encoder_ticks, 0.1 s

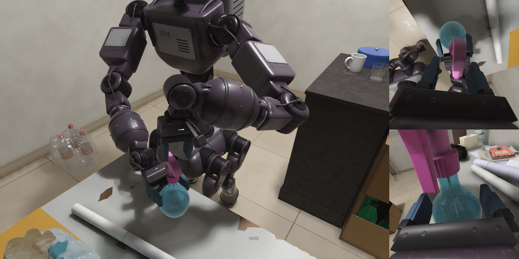R joints 74 -4 -78 45 30 20 -153, 609 339 76, 23 97 -6, 97 -23 0, 89. L joints 43 60 -13 110 -113 107 96, 600 350 223, 9 -3 -100, 85 -53 10, 52. Torso joints 188. Camera 1020 725 663, -67 -50 -55, -60 80 0
2885,2006,1159,2557,2392,2273,310,89,2535,2731,1898,3302,768,3261,3144,52,188

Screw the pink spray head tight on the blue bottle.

2886,2007,1158,2557,2395,2273,309,79,2591,2750,1824,3262,801,3272,3231,52,188
